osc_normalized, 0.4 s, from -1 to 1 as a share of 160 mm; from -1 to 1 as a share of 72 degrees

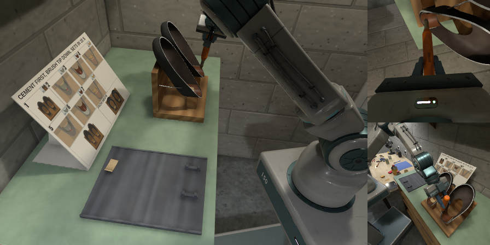R 208 -609 253, -11 -66 -74, 93 -32 15, 25. Camera 501 311 665, -17 -73 -66, -98 19 4

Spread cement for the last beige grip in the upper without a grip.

[-0.034, -0.100, 0.015, -0.035, 0.010, -0.004, 1.00]
